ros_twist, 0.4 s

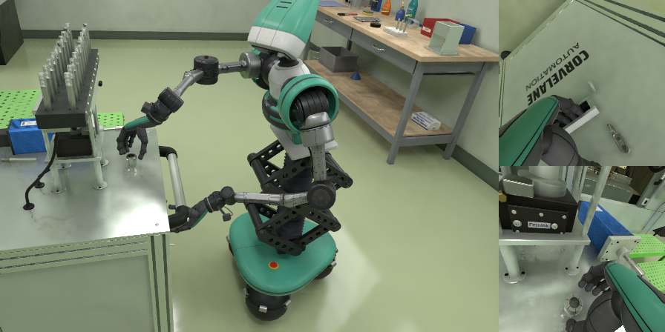R 645 152 384, 19 27 -94, 81 -58 0, 53, tips 15 13 124, 21 81 125, 4 82 125, -12 82 122, -27 84 109. L 539 220 153, 97 2 23, -23 0 97, 79, tips 15 0 125, 21 -94 125, 4 -94 125, -12 -94 122, -28 -95 107. Camera 602 1276 1041, -26 -81 -53, -96 26 8

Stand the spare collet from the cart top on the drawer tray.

right_twist: {linear: {x: 0.007, y: 0.010, z: -0.032}, angular: {x: 0.00, y: 0.00, z: 0.00}}
right_gripper: {position: 0.054}
right_thumb: {thumb_x: 0.000, thumb_y: 0.000, thumb_z: 0.000}
right_index: {index_x: 0.000, index_y: 0.000, index_z: 0.000}
right_middle: {middle_x: 0.000, middle_y: 0.000, middle_z: 0.000}
right_ring: {ring_x: 0.000, ring_y: 0.000, ring_z: 0.000}
right_little: {little_x: 0.000, little_y: 0.000, little_z: 0.000}
left_twist: {linear: {x: 0.033, y: -0.002, z: 0.019}, angular: {x: 0.00, y: 0.00, z: 0.00}}
left_gripper: {position: 0.078}
left_thumb: {thumb_x: 0.000, thumb_y: 0.000, thumb_z: 0.000}
left_index: {index_x: 0.000, index_y: 0.003, index_z: 0.001}
left_middle: {middle_x: 0.000, middle_y: 0.000, middle_z: 0.000}
left_ring: {ring_x: 0.000, ring_y: 0.000, ring_z: 0.000}
left_little: {little_x: 0.000, little_y: 0.000, little_z: 0.000}
